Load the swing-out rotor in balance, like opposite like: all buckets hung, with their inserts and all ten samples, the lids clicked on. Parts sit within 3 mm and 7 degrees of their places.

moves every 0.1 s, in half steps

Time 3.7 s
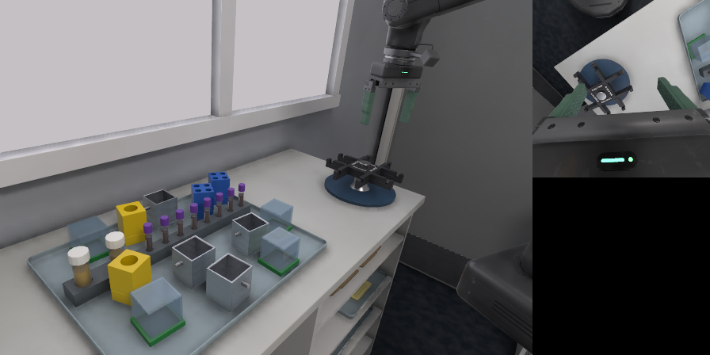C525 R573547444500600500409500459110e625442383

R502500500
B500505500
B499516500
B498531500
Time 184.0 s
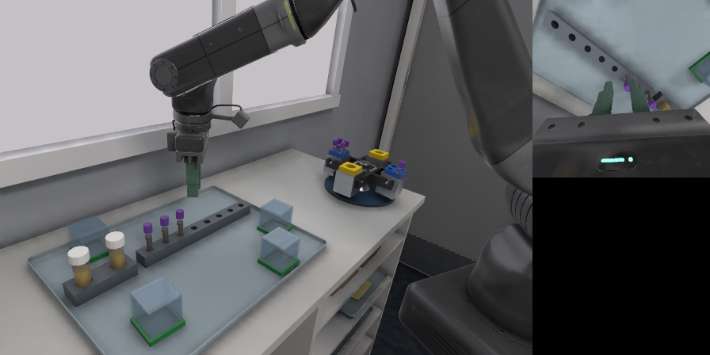C525 R468578399500600500506500400025e537467367

R464510483
R485504492
hold
R502496498
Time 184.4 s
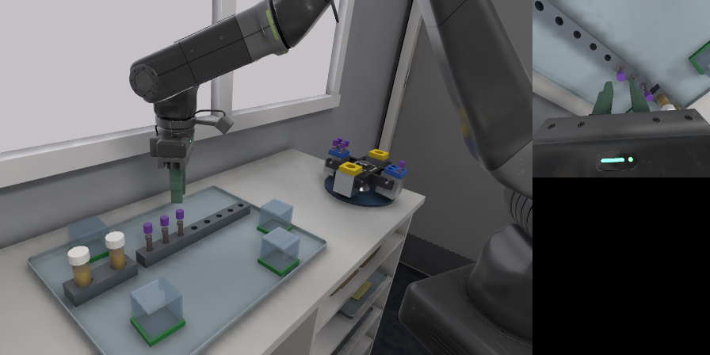C525 R463580397500600500506500400025e534470366

hold
hold
hold
R504498501
hold
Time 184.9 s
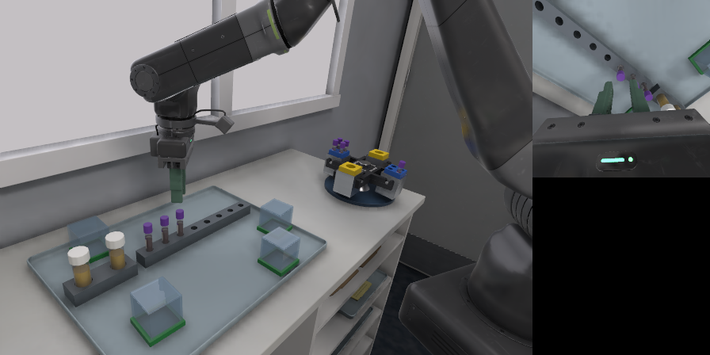C525 R463580397500600500506500400025e534469366

R504496501
hold
hold
hold
R502512500
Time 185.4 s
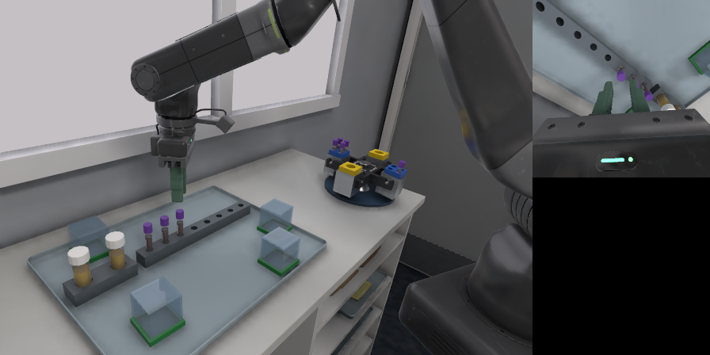C525 R463580397500600500506500400025e534469366

R504526501
R504534499
R502534498
R502530498
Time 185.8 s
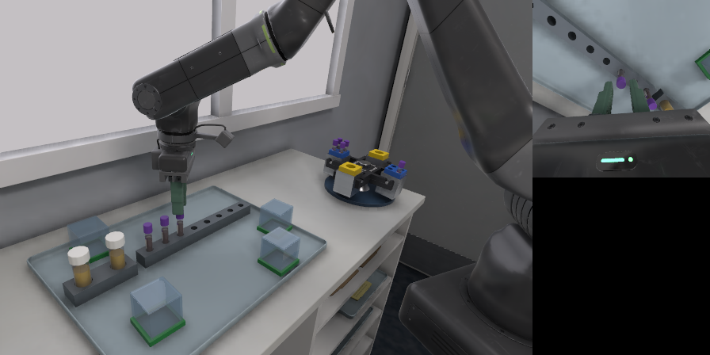C525 R463587397500600500506500400025e531472366

R502522500
R502516500
R502510500
R504504499
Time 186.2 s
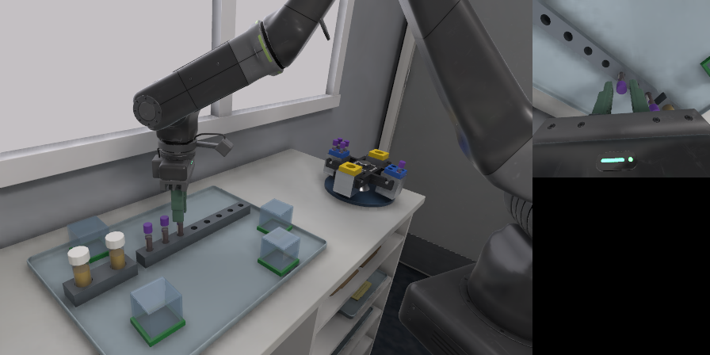C525 R463591397500600500506500400025e529474367

hold
hold
R500498500500500500495
hold
hold
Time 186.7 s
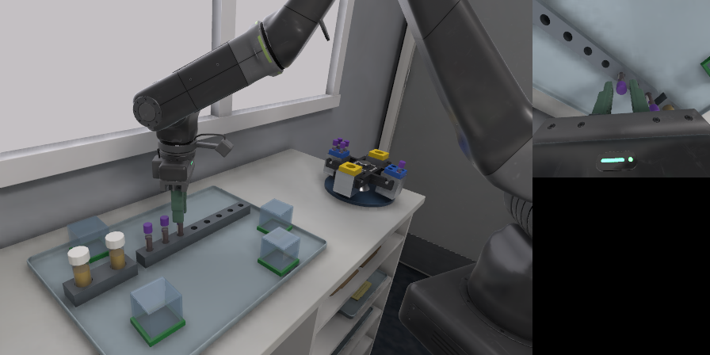C525 R463591397500600500506500400025e529474367

hold
R504498499502500500495
hold
R502496498500500500495
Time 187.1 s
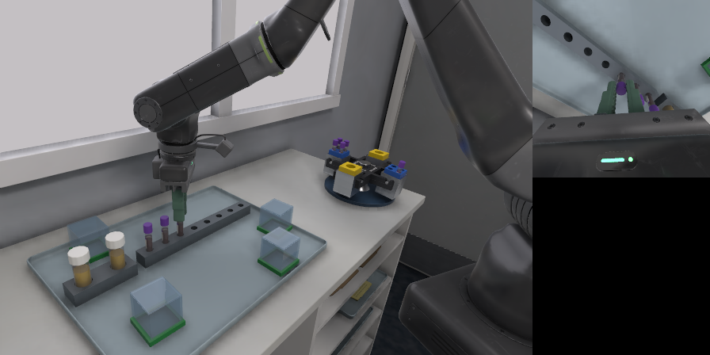C525 R463591397500600500506500400015e529474367

hold
R502498500500500500495
hold
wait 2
R502484498
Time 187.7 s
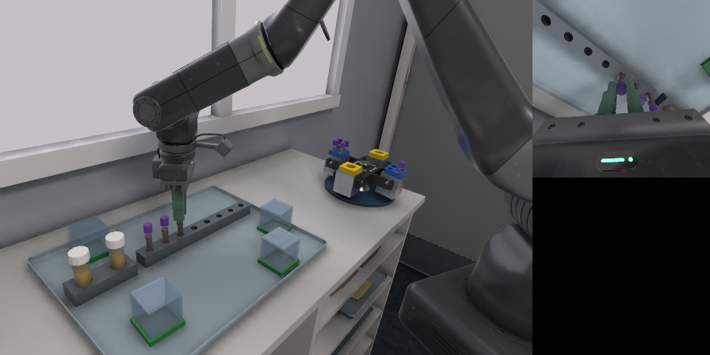C525 R463591397501600500506500400014e529474367

R502466498
R504450501
R510444503
R528450514
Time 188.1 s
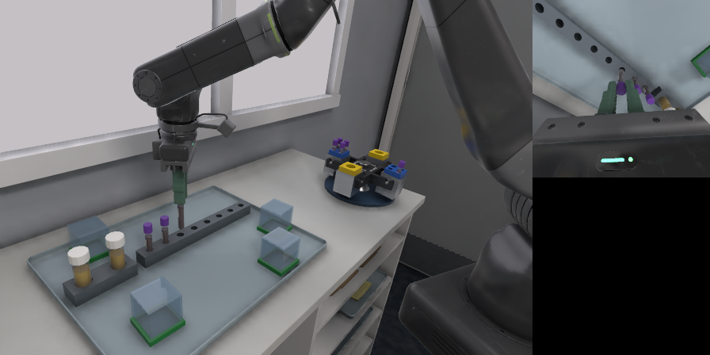C525 R465580398500600500506500400014e533470366

R551460527
R574464538
R589468546
R594472549
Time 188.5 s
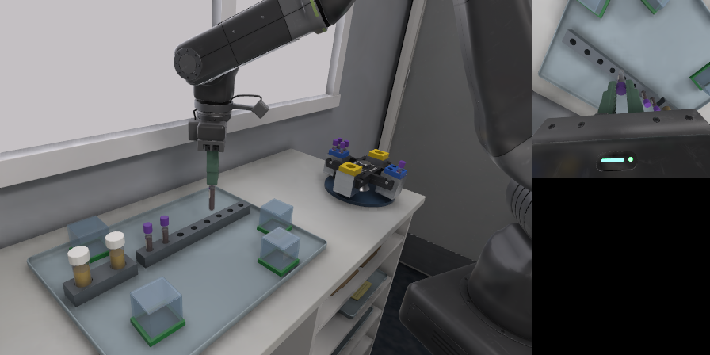C525 R481573406500600500506500400014e545461369

R594476551
R594478551
R596478551
R596480549
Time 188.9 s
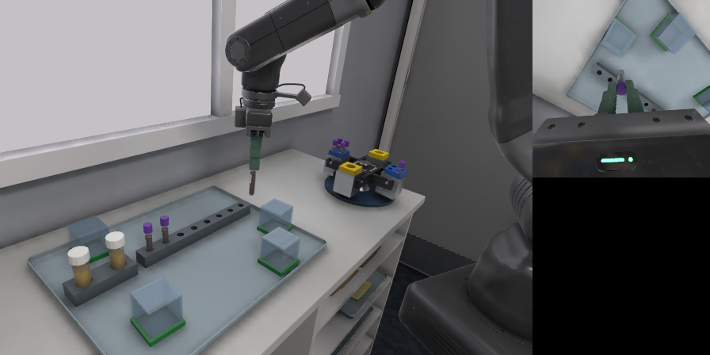C525 R501568418500600500506500400014e558454372

R596482549
R596484551
R596484551
R596486551
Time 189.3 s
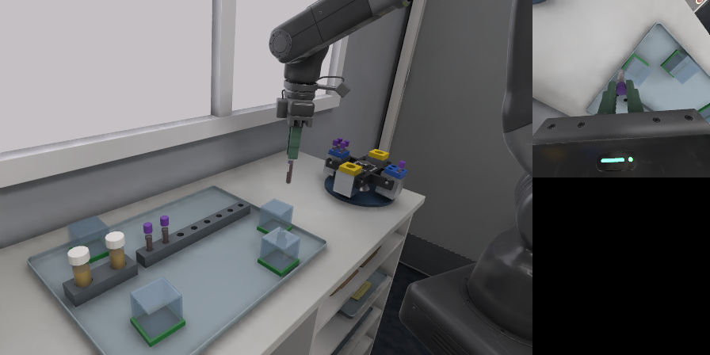C525 R522565429500600500506500400014e569449375

R596486551
R596486551
R596488551
R596488551
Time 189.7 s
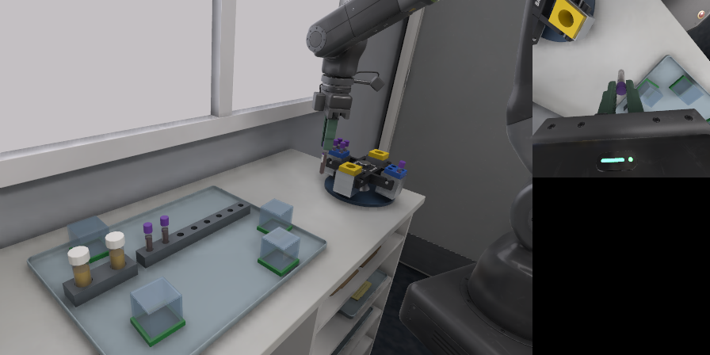C525 R542563440500600500506500400014e579447378

R596490551
R596490551
R596492551
R596494551
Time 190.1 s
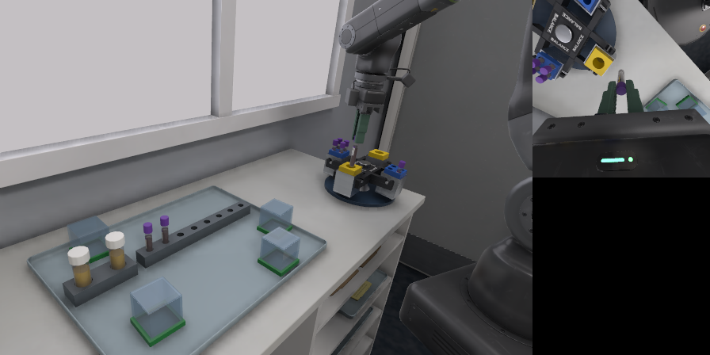C525 R563561451500600500506500400014e587446381

R596494551
R596496551
R594498551
R587502546
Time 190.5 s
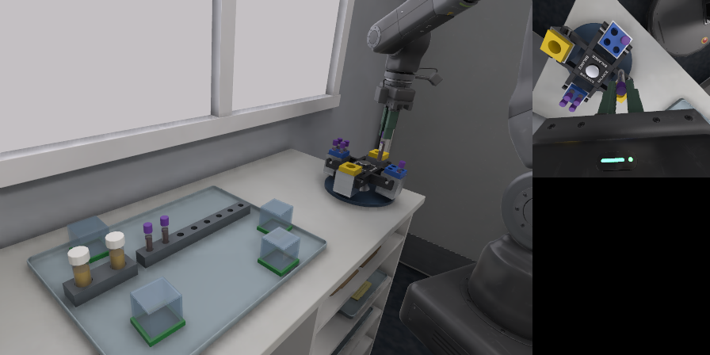C525 R584561462500600500506500400014e593447387

R575506540
R557506530
R538506519
R517504508
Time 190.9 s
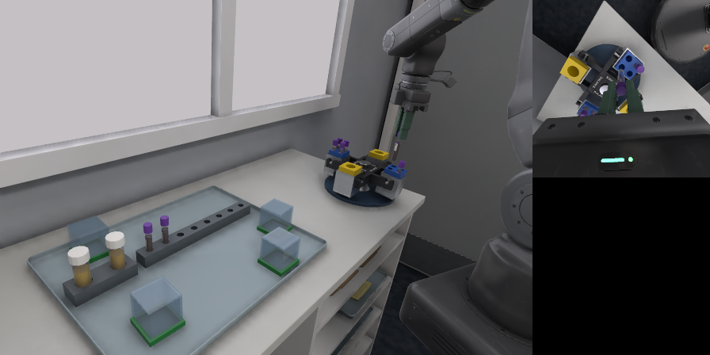C525 R595562468500600500506500400014e596449393

R504500501
hold
hold
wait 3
R499500496
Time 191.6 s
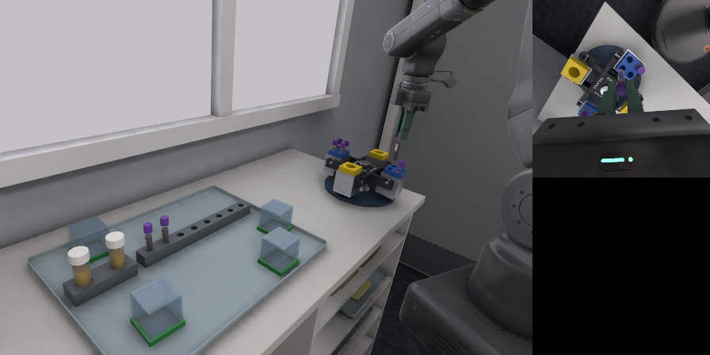C525 R595562468500600500506500400014e596449394

hold
R498498498
hold
hold
R503508496
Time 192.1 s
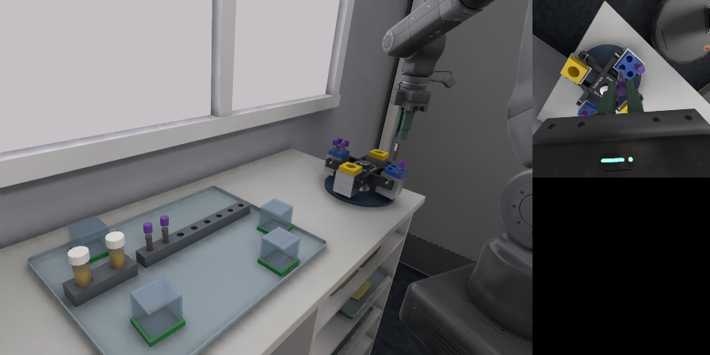C525 R595562468500600500506500400014e596449393

R505518495
R503522494
R501522496
R500528498
